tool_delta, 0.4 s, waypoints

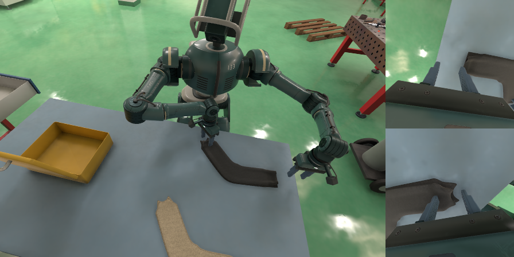R 112 716 544, 4 100 -6, -51 7 85, 55. L 472 663 335, -8 100 0, -99 -8 11, 47. Base. Camera 735, 4 76 65, 100 -6 0

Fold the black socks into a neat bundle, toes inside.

R500495509500500500489 L500500500 B500500500
